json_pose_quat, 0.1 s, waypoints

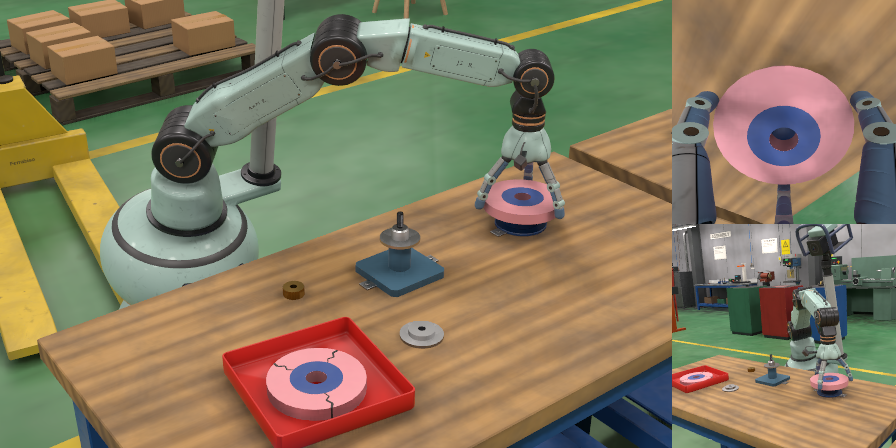R 415 475 907, 0 -1 -100, -99 -14 0, 142, tips 0 -85 145, 75 43 145, -74 42 145. Base. Camera 1614 -777 1786, -72 49 -48, 57 82 -2
{"arm": {"position": [0.415, 0.475, 0.907], "rotation": [0.001, 0.756, -0.655, 0.003], "gripper": 0.142, "thumb": [0.000, -0.085, 0.145], "index": [0.075, 0.043, 0.145], "middle": [-0.074, 0.042, 0.145]}, "base": [0.000, 0.000, 0.000]}

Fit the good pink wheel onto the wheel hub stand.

{"arm": {"thumb": [0.000, -0.082, 0.147], "index": [0.072, 0.042, 0.146], "middle": [-0.069, 0.040, 0.147]}, "base": [0.001, 0.000, 0.001]}
